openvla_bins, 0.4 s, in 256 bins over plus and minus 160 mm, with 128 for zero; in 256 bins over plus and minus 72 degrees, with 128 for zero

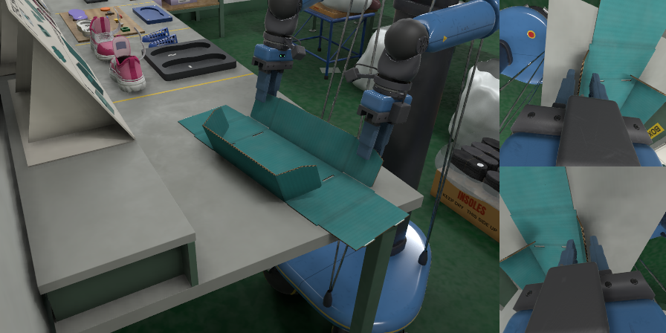R 41 -176 1134, -18 89 42, 72 -17 67, 26. L 244 -32 922, -18 89 43, -80 13 -59, 28. Base. Camera 558, 0 -83 -56

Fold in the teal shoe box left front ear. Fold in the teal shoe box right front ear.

126 132 130 129 130 129 1 127 132 130 128 126 128 0 128 128 128
